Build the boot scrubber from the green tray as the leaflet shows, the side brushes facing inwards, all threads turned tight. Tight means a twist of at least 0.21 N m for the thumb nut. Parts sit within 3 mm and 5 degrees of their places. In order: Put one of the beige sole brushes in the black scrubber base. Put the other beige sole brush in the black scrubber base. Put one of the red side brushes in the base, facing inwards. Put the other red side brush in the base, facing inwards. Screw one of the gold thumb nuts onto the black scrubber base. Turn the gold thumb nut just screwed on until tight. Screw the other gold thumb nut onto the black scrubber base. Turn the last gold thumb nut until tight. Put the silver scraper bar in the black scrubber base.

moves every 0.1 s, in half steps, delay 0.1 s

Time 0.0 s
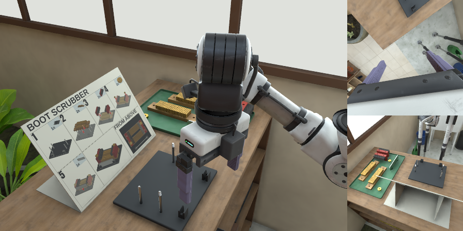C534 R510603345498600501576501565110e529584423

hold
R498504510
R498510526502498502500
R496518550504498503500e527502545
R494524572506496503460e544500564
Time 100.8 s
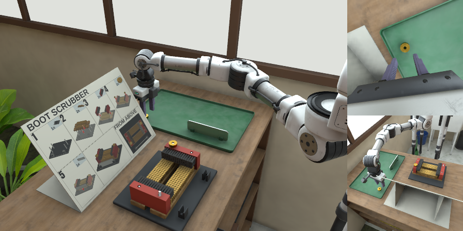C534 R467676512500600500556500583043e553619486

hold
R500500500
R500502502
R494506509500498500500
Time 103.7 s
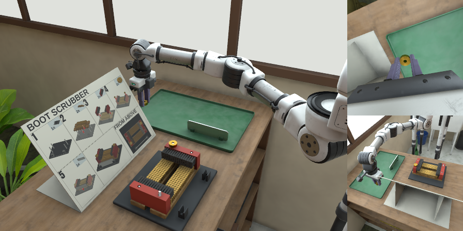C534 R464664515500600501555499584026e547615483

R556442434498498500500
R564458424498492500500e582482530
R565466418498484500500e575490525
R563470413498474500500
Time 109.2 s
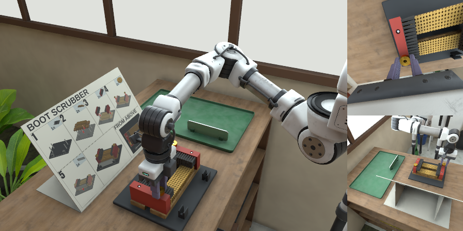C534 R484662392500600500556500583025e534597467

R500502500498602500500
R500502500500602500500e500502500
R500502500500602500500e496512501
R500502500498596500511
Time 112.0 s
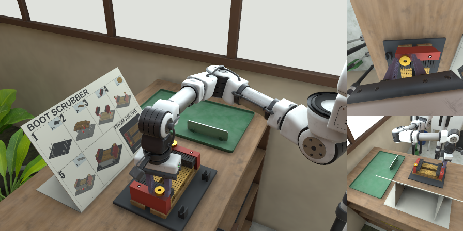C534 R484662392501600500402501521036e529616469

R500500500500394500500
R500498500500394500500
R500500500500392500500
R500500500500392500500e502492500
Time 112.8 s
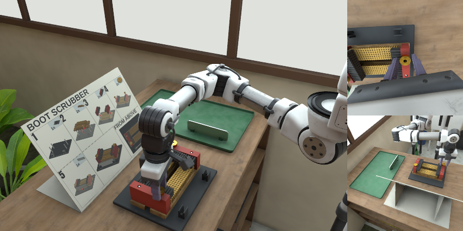C534 R484662392501600500479500402036e529615469

R500500500500392500500e502494500
R500500500500400500500e506482503
R500500500500436502500
hold
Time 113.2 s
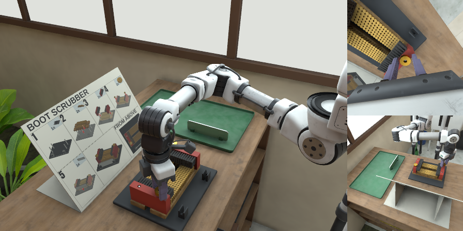C534 R484662392501600500549499413036e529615469

R500500500500496500500
R500500502500500500464
R500500500
R500500500
hold
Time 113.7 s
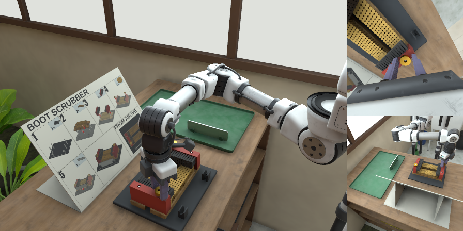C534 R484662392500600499553499415035e530615469

hold
hold
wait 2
R500500500500544498500
R500500500500586498500
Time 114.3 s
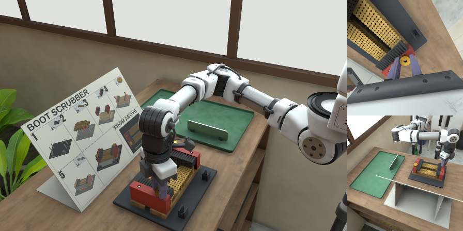C534 R484662392500600499551499414025e530615469

R500500500500606500500
R500500500500606500500
R500500500500606500500
R500500500500606500500
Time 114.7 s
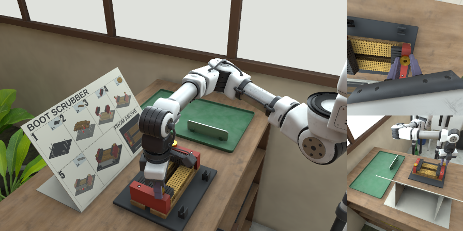C534 R484662392500600500477500403025e530611469

R500500500498608500500
R500500500498608500500
R500500500500606500500
R500500500498606500500
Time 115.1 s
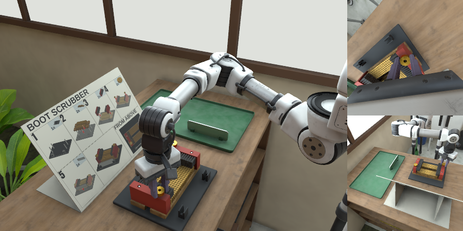C534 R484662392500600500415500447025e532605469

R500500500498608500500
R500500500500608500500
R500500500500606500500
R500498500500606500500e500494498
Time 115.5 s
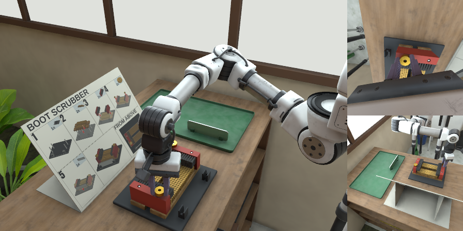C534 R484662392500600500402500522025e533599468

R500498500498606500500
R500498500498606500500e502492498
R500500500500608500500e498506500
R500500500500608500500
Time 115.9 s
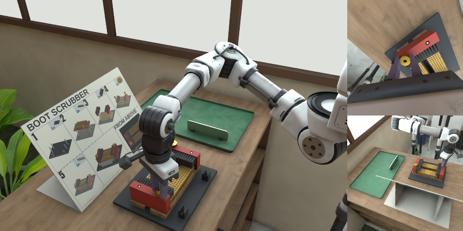C534 R484662392500600500446500584025e534597467

R500498500498606500500e500496498
R500500500498606500500e497512504
R500500500498608500500
R500500500498608500500e502492498
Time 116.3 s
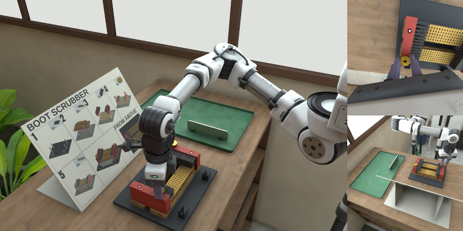C534 R484662392500600500521500598025e533598468

R500500500498606500500e500506502
R500498500498606500500
R500498500498608500500e500506502
R500500500498608500500e498510502
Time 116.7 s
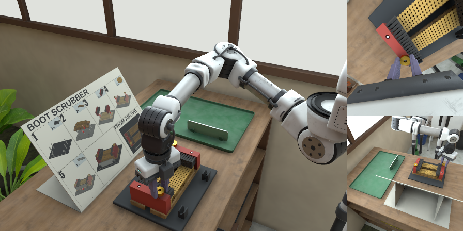C534 R484662392501600500584499555025e534597467

R500498500498606500500
R500498500500600500511e505478495
R500498500500564500500
hold
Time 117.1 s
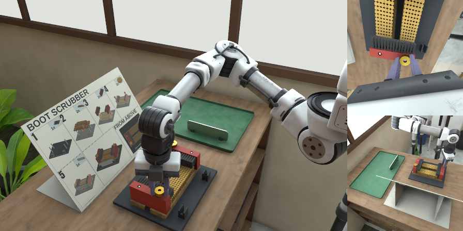C534 R484662392501600500599499485025e534596467

hold
R500498500500500500500
hold
R500502500500494500500
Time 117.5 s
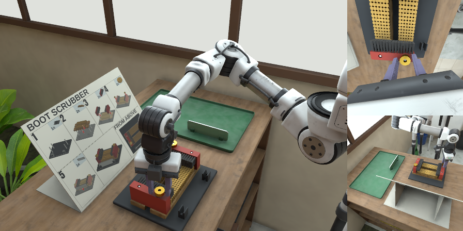C534 R484662392501600500598499481036e534595467

R500502500500456500500
R500500500500416500500
R500500500500396500500
R500500500500394500500
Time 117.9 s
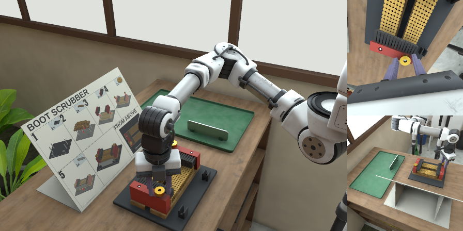C534 R484662392501600500598499521036e534598467

R500500500500394500500
R500500500500392500500e491536505
R500502500500392500500
R500500500500392502500
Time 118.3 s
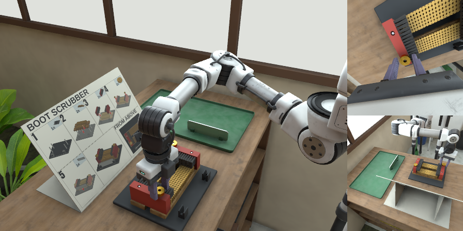C534 R484662392501600500554500584036e532604469

R500500500500394502500
R500500500500394500500
R500500500500392500500
R500500500500392500500
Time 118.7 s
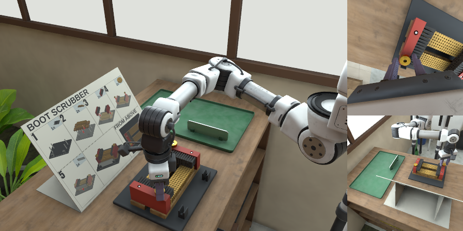C534 R484662392501600499480501598036e531610469

R500500500500392500500
R500500500500392500500
R500500502502394502500e494526499
R500502500500394502500
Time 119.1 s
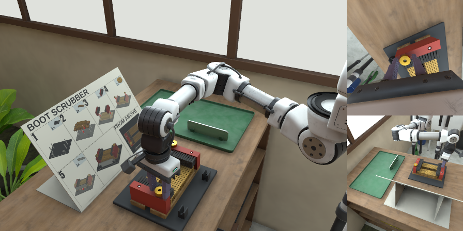C534 R484662392501600500416501554036e530614469

R500502500500392500500e498510500
R500500500500392500500e502482498
R500498500500392500500
R500498500500394500500
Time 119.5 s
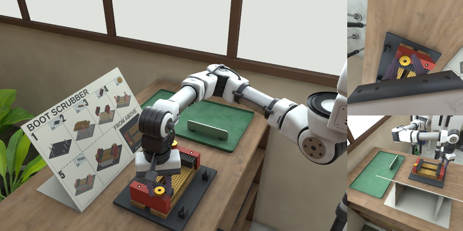C534 R484662392501600500402500479036e530616469

R500500500500394500500
R500502500500392500500e498508500
R500500500500392500500e504482501
R500500500500392502500
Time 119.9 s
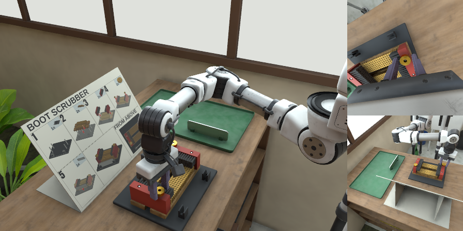C534 R484662392501600500446500416036e529617469

R500500500500392502500
R500500500500392500500
R500500500502394500500
R500500500502400500500
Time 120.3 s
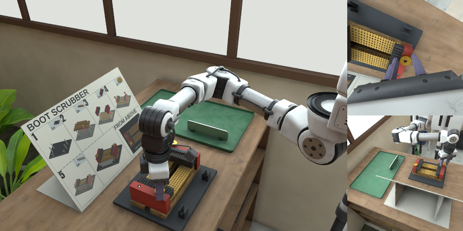C534 R484662392501600499521499402036e529617469

R500500500500436500500
hold
R500500500500496500500
R500500500500500500464
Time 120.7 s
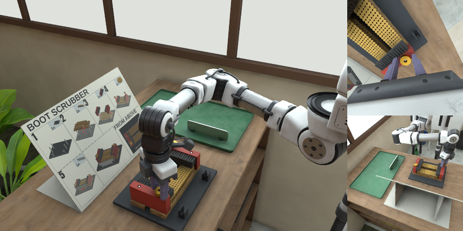C534 R484662392501600500556499417036e529619469

hold
hold
hold
hold
hold
